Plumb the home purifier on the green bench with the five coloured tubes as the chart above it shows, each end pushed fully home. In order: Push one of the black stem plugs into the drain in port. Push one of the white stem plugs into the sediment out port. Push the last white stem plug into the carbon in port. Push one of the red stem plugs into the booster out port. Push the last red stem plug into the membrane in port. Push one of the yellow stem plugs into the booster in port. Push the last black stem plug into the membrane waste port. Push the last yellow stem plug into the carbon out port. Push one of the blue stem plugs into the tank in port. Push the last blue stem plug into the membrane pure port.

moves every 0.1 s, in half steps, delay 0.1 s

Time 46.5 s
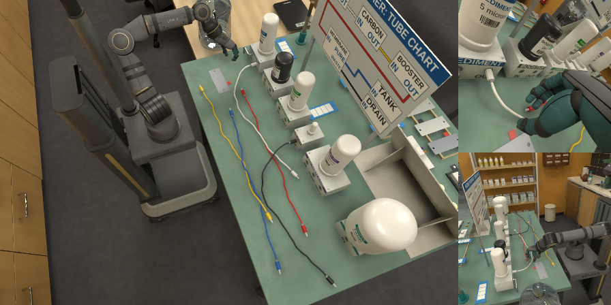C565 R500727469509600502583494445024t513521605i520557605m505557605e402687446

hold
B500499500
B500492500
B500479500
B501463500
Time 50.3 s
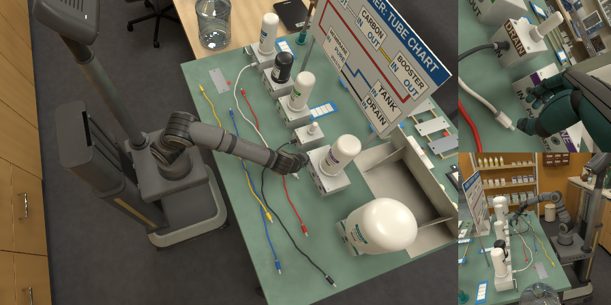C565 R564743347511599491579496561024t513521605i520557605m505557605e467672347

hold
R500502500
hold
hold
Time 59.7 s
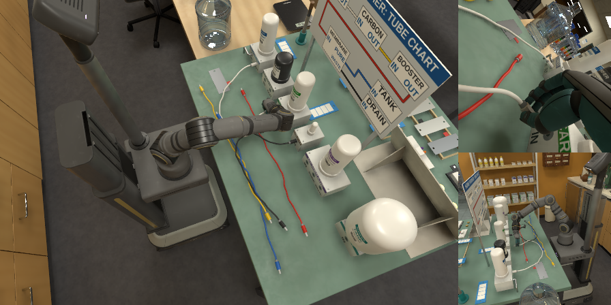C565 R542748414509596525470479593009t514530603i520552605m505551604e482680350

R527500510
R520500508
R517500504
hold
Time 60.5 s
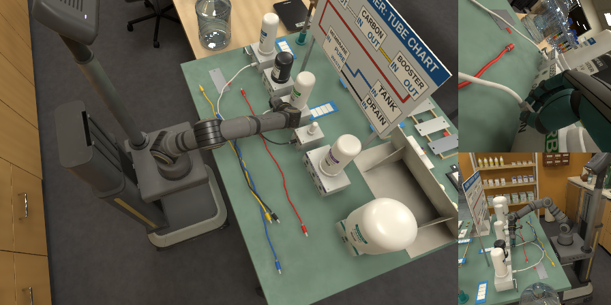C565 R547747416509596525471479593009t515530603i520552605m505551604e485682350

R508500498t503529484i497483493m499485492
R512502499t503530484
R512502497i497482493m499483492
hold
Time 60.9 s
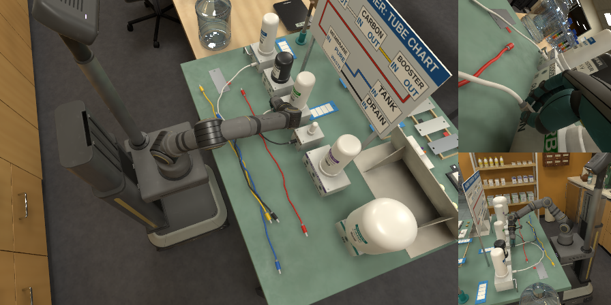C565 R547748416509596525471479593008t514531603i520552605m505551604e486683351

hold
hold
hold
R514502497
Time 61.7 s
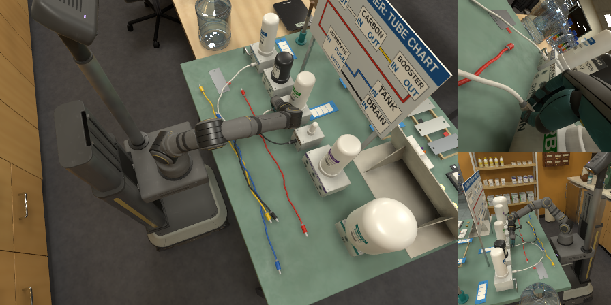C565 R548747416508596525470479593008t514531603i516552605m502552605e487684351

R524504497
R520504497
R514504497
R506502499
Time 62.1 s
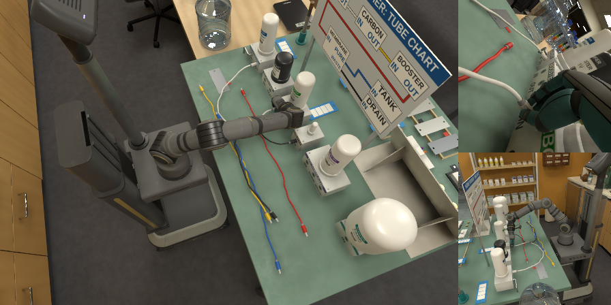C565 R549747416508596525470478593008t517532603i516553605m503552605e488684351

R496502499
R496502499
R496502499
hold
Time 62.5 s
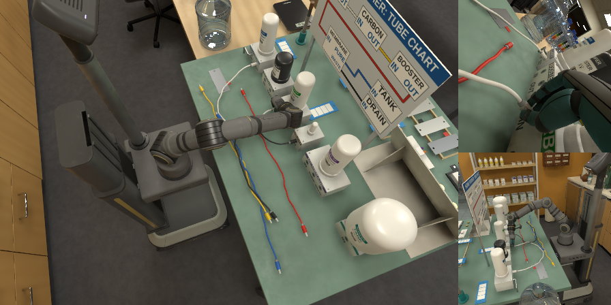C565 R548747416509596525471479593007t515531603i516552605m502551605e486683351

hold
hold
R500502500500500500500t502516493i501490496m502491496
Rt501500500i501500500m500499500
Rt500499500i500501500m500501500
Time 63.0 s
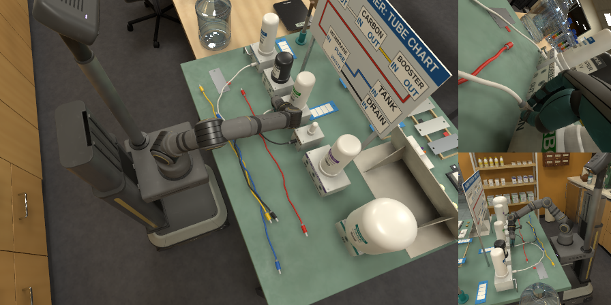C565 R548747416510596525471479593009t515530603i516552605m503551605e486683351

Rt500500499i499502500m499502500
Rt500500499i499502500m499502500
Rt500499500i499503500m499503500
Rt500499500i499502500
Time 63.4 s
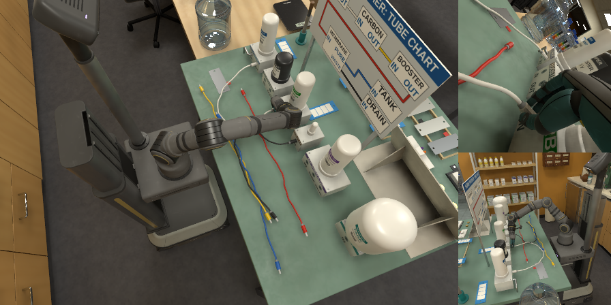C565 R548748416510596525471479593014t514527603i516554605m502554605e486683351

Ri499500500m500501500
Ri500499500m500498500
hold
R498500499500498500500t501501499
R495500497499494502500
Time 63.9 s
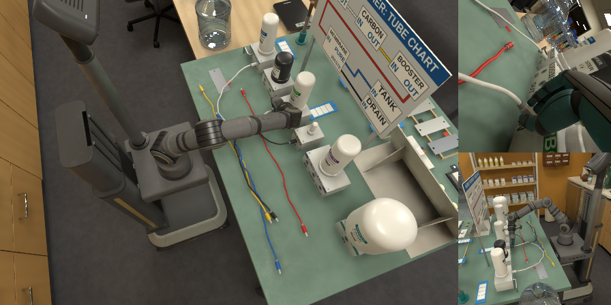C565 R548748416510596525471479593015t514526603i515555605m501554605e486683351

R493500497499492502500
R493500497499490504500
R493500497499492502500
R496500499
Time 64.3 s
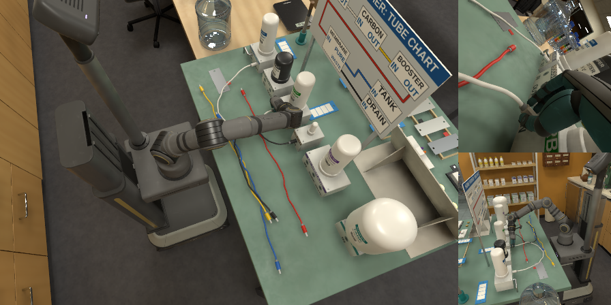C565 R546748415507597525467479592015t515527603i515555605m501553605e487684351

Rt500501500
Rt500502500
Rt498495502i505496500m504497500
hold
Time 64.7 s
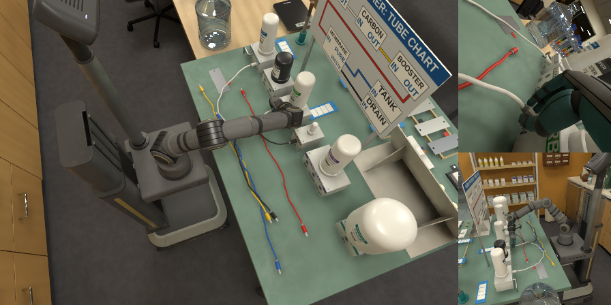C565 R546748415506597524466479592015t515527603i515555605m501553605e487684351

Ri504495500m503496500
Ri501495500m501496500
Ri500494500m500501500
Ri500494500m500501500
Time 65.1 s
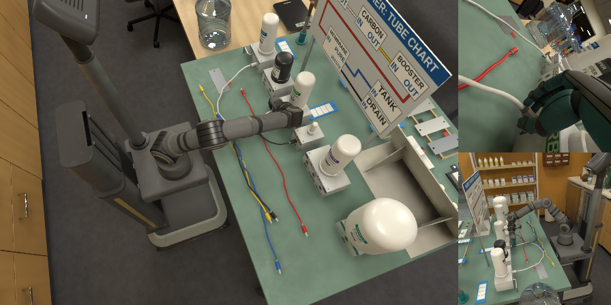C565 R546748416506597524466479592015t513522605i520549606m505550605e487684351

Rt500503499i500498499m500499499
Rt500508498i499497498m500496499
Rt501514496i498494497m500493497
Rt501516496i498492497m500492497
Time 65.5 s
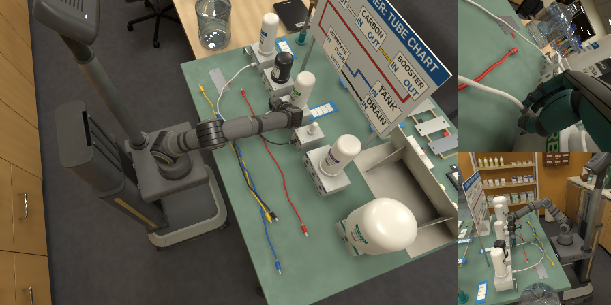C565 R546748416506597524466479592010t513525604i520547605m505549605e487684351

Rt501512497i498493498m500493498
Rt501511497
Rm499493497
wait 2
R504500499t502518493i498490495m499490495
R508500498t503527488i497486493m499486492
R510500498t504531485i496484492m499484491
R512500497t504531484i496483491m498483490
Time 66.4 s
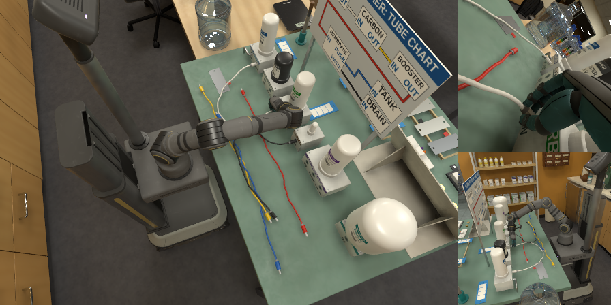C565 R546748415506597524466479592008t513527604i521546605m507549605e487684351

Rt504533483i494482492m497482491
hold
Ri495481491m500481490
Rt504533482i494480490m498480489
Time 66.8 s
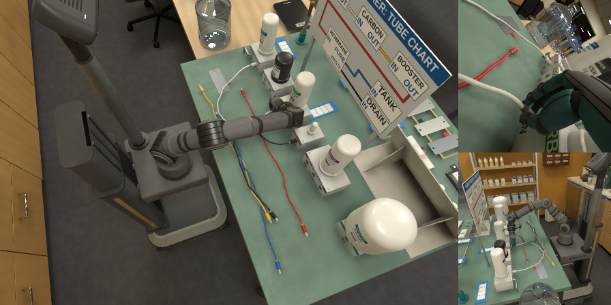C565 R547748415506597524465479591007t514528604i522547606m506549606e488684351

hold
hold
R513502501
R517502502
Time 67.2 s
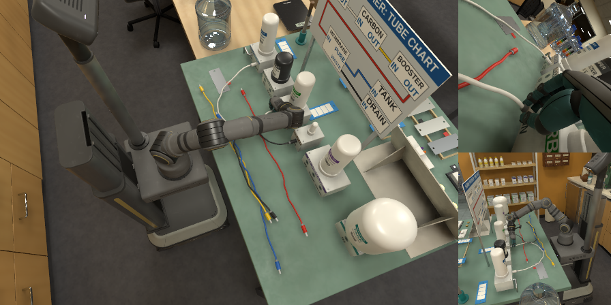C565 R546748415506597524465479591007t514528604i521547606m505549606e488685351

R519502502
R521502501
R521502501
R523502501
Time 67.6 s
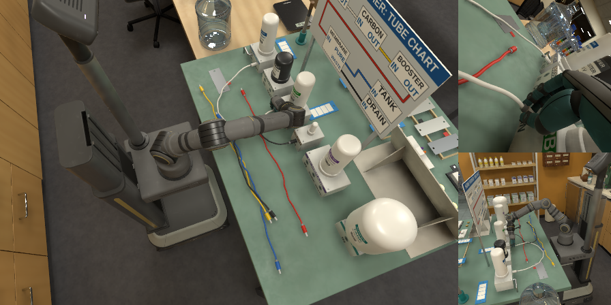C565 R548748416505597524465479591007t514529603i521547606m505549606e489686352

R519502502
R515502501
R504502499
R495502497
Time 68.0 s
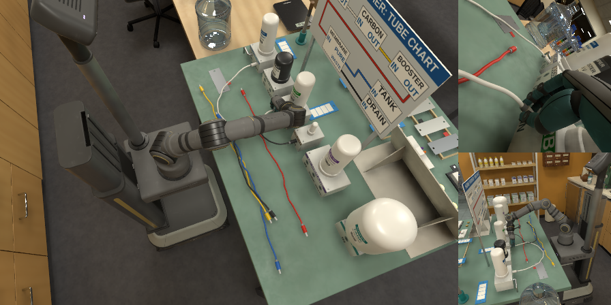C565 R548748416506597524465479591007t515529603i521548606m505549606e489686352

R493502497
hold
hold
hold
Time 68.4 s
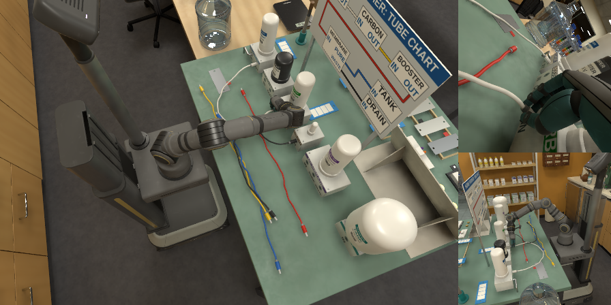C565 R547748416507597524466479592007t513529603i520547606m505549606e488684351

Rt504532484i495479490
Rt503524490i497486494m499486493
R500500498t501507498i499500499m500498498
Rt500495500i501510499m501507499
R499492496t500493500i501511499m502509499
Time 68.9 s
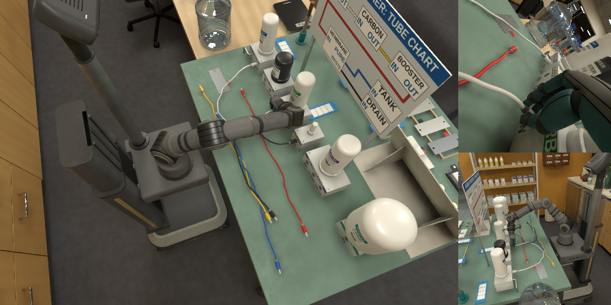C565 R547748416506597524466479592011t513527604i520550606m504552605e488684351

R495480495t500492501i500510499m501508499
R489460488i499505500m501504500
R484446485500504502500t500498500i499501500m500501500
R478446493499514502500
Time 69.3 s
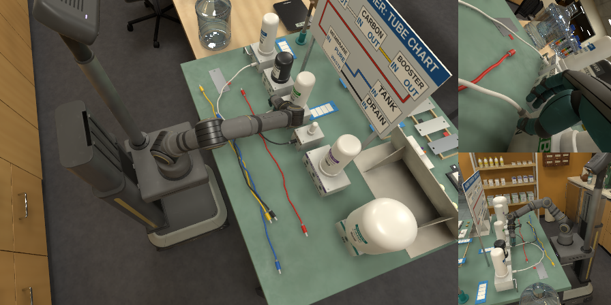C565 R546743414506597524466479592026t513520604i520559605m506559605e485682351

R474458504497526505500t500501500i500499500m500499500
R468476522493542506500
R462490531492554510500
R456498539493564512500
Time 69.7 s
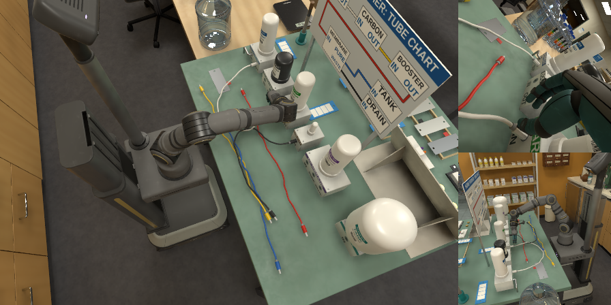C565 R541737416508598520487481597024t513521604i520558605m506558605e474674353

R454500541493568512500
R455500543495572513500
R457500543495572513500
R457500543497572515500
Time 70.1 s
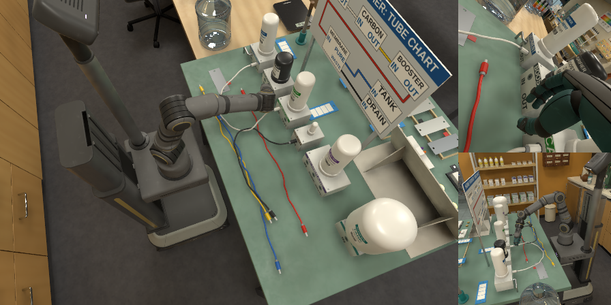C565 R533737423507599513528486595024t513521604i520558605m506558605e458667361

R457500543499570515500
R455500543501570514500
R455498543501572514500
R455498543503572514500e424504546
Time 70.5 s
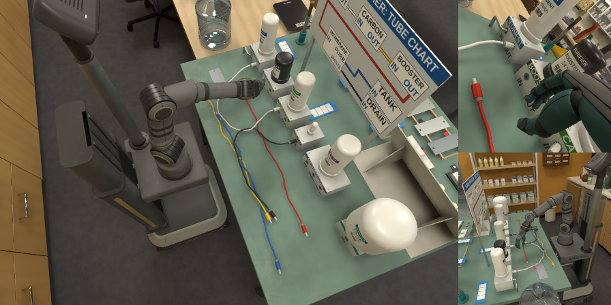C565 R525738431503599510565490575024t513521604i520558605m506558605e445666368

R457498543505572513500e420512562
R460506538507566513500e417522577
R464514533507560513500
R475526524506546509500
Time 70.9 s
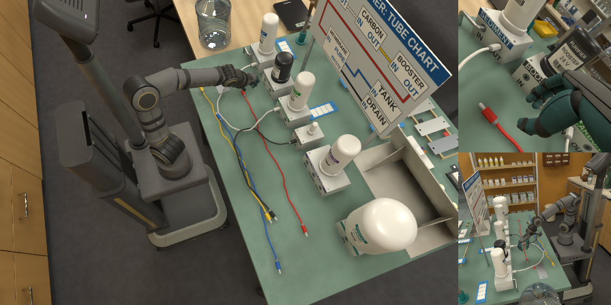C565 R517738438500599513590494544024t513521604i520558605m506558605e432668379

R483532516504532507500
R492530508
R497522503
R500512500500502500500
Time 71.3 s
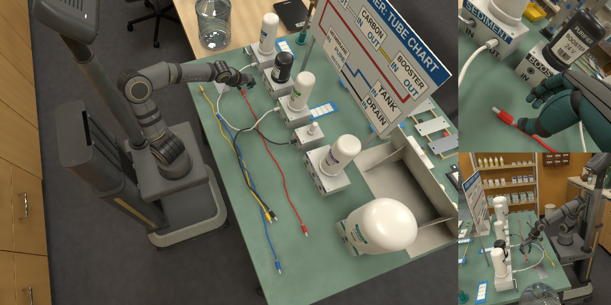C565 R515743440499599514595496531024t513521604i520558605m506558605e427672386

hold
hold
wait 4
R503498497
hold
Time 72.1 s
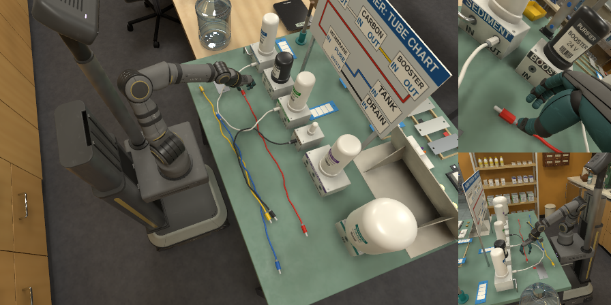C565 R515744440499599514595496530024t513521604i520558605m506558605e427672386

hold
R502500500
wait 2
R502506501
R503514505
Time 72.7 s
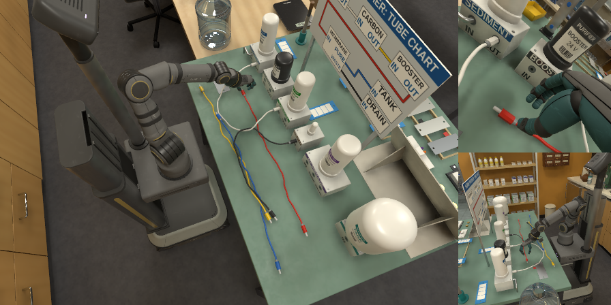C565 R515744440499599514595496530024t513521604i520558605m506558605e427672386

R504528507500502500500
R504540507
R503550505
R502552501
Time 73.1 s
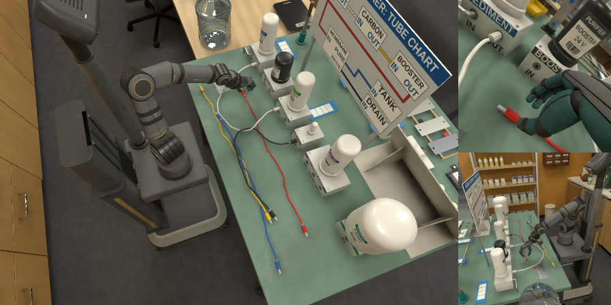C565 R516750441499599514595496530024t513521604i520558605m506558605e430672389

R502542500
R501528498
R502514500
hold
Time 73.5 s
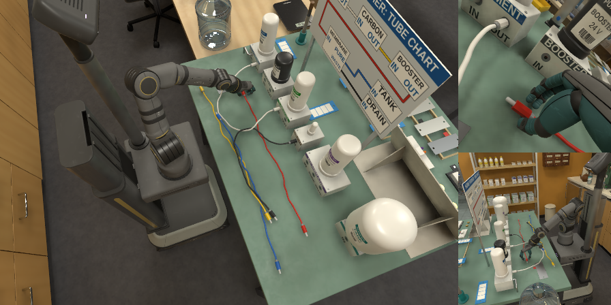C565 R516756441500599514595496530024t513521604i520558605m506558605e433672390

R502502500
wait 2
Rt500502500i500498500m500498500
Ri499500500m499500500
Rt501508498i500497499m500497499
Rt501515496i499494499m500494498
Rt502518494i499492498m500492497
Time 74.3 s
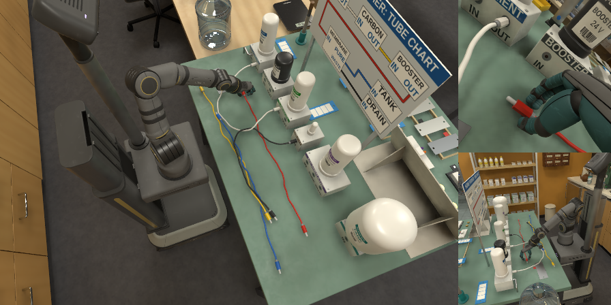C565 R516756441499599514595496530018t513525604i520556604m505556604e433672390

hold
Ri499493498m500494499
Rt501510497
Ri499492498
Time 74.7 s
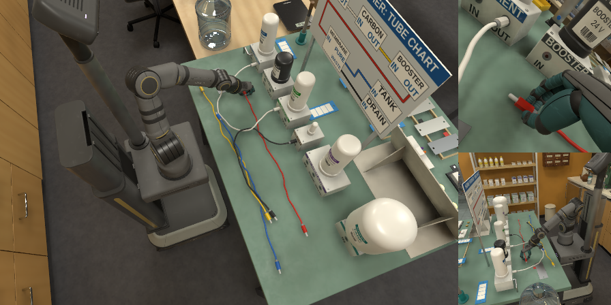C565 R516756441499599514595496530009t514532602i519554604m506553604e433672390

Rt501511496i499491498m499494498
Rt501512496m499493498
hold
hold
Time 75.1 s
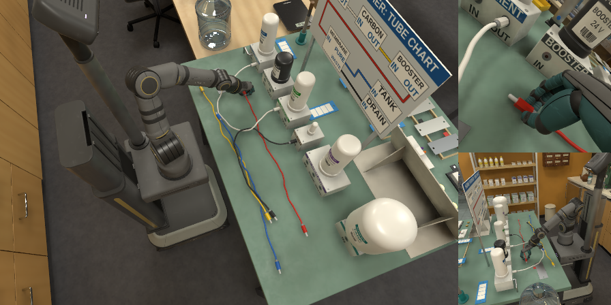C565 R516756441500599514595496530009t513531603i519553605m505551604e433672390

Rt501514495i500491497
R501500498t501516494i499490497m500492497
R504494489t502518492i499489496m500491496
R508488480500502500500t502519492
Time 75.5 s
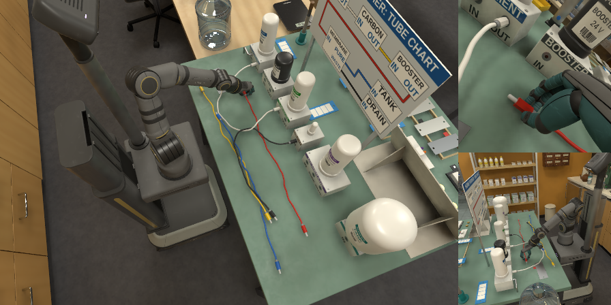C565 R516756441500599514595496530008t513531603i520552605m505551604e433672390

R511478469500508500500i499488496m499490496
R515472466500516500500t502520492
R509476477500532500500
R505482497500548500500
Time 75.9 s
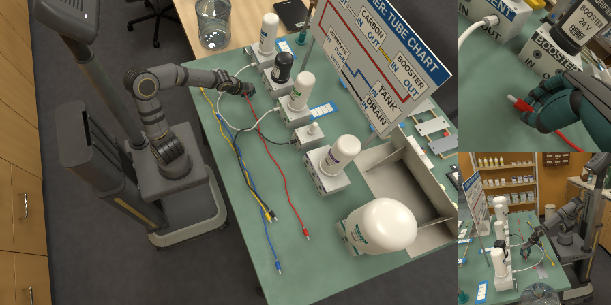C565 R518752437500599514597496524008t513531603i521552605m505551605e429673390

R498492517500564500500
R496496526500574500500
R493500530500580500500
R493500530500582500500
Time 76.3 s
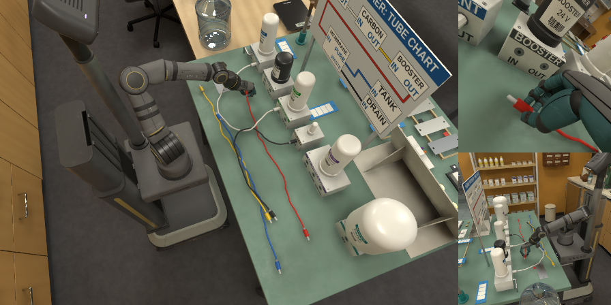C565 R517751439505599513599496488008t513531603i521551605m505551605e417691407

R493500532500584500500
R495498532502584500500
R495492530503584497500e543554545
R494482528507582494500e553532535
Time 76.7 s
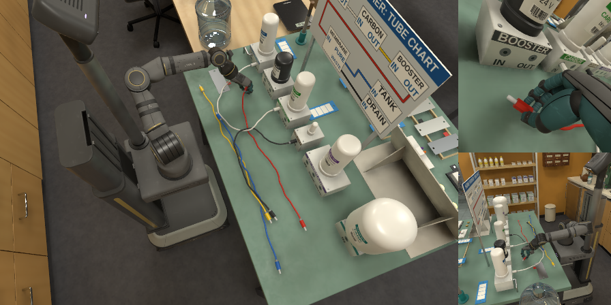C565 R516751444511599510582496442008t513531604i521551605m505551605e419707418

R493468524508576490500e554508522
R496460517509570488500e551502517
R502458500509558484500
R511464475505546485500
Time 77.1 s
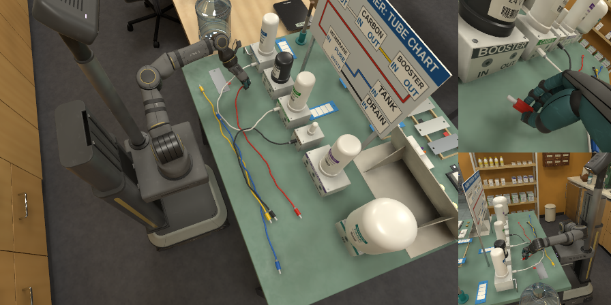C565 R515746448521597507549496413008t512531603i521551605m505551605e427708422

R521478448499536488500t503521491m500489495e516492500
R527492428494528493500e514484497
R528510428490524502500
R525524439490518510500
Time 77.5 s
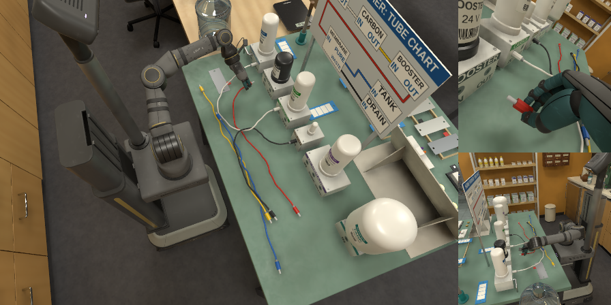C565 R519742440529596501529493405008t513531604i521551605m506551605e430707422

R520532461491512516500
R512532479494506518500
R506520492495502513500
R501510498498502509500
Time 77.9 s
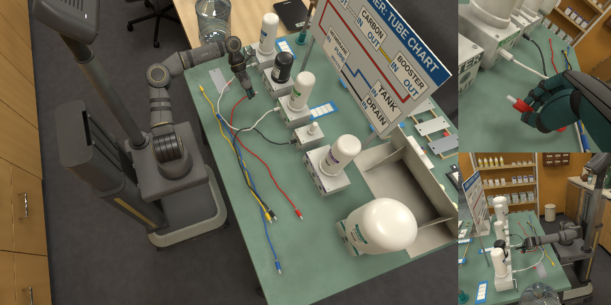C565 R521747433520598495523490403008t513531604i521551605m506551605e435707423

hold
hold
hold
hold
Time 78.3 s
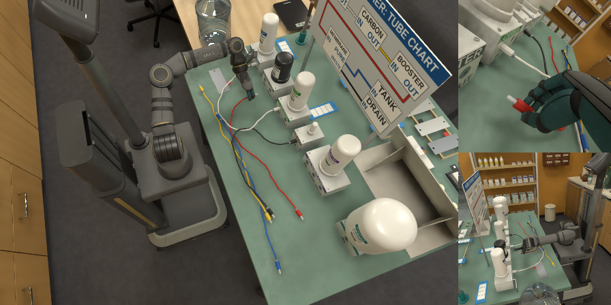C565 R521748433518598494522490403008t513531604i521551605m506551605e436707423

R513500503499498502500
R527500510497498507500
R549500517496498509500
R565498524498498511500
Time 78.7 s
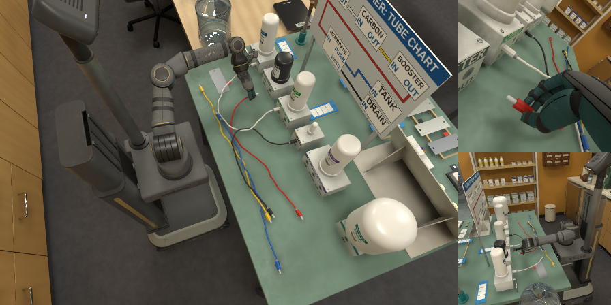C565 R524748434516598493523489403008t513531604i521551605m506551605e441708423

R565498522
R555500518501498504500
R540500513
R529500510
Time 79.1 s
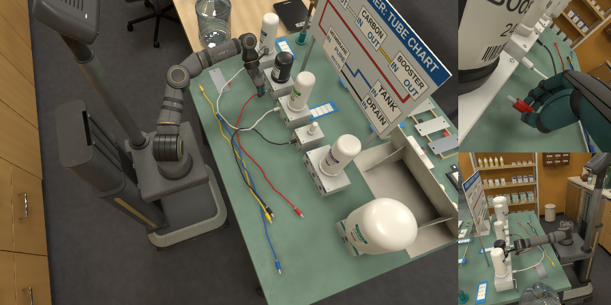C565 R534748438512599492524489404008t513531604i521551605m506551605e455711423

R520498506
R513498505
hold
hold
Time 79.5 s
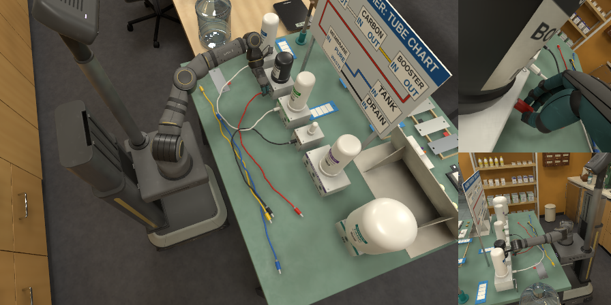C565 R537748439512599492525489404008t512531603i521551605m506551605e458712423

hold
hold
R504500501t504529485i496484494m498485493
R505500503t505531483i496483493m498484492
